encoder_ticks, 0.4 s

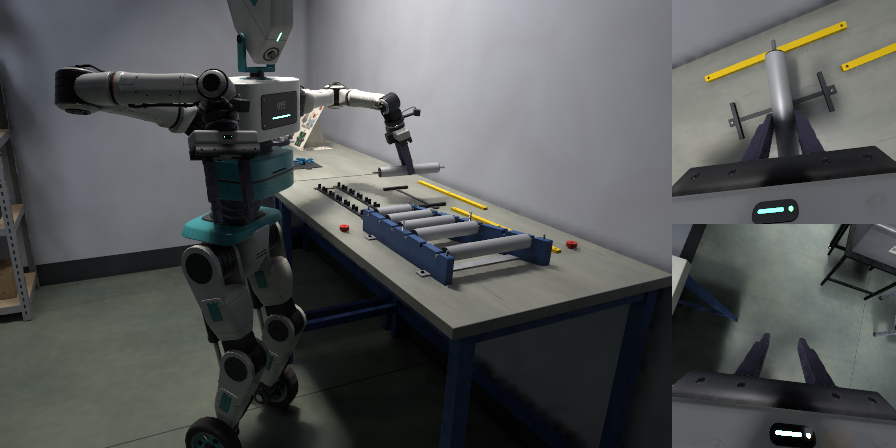R joints 51 113 -41 125 -94 80 54, 345 -527 218, 31 -29 -91, -57 -82 7, 52. L joints 80 91 -80 121 -112 86 69, 398 490 117, 24 28 -93, 63 -78 -8, 37. Torso joints 385. Base. Camera 910 -1311 523, -39 87 -32, 91 41 1
2628,3331,1579,3474,978,2958,2668,52,2954,3079,1137,3426,777,3026,2837,37,385,0,0,2048

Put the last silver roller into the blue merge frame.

2628,3330,1579,3474,978,2959,2668,52,2954,3081,1138,3430,776,3027,2839,27,385,0,0,1906
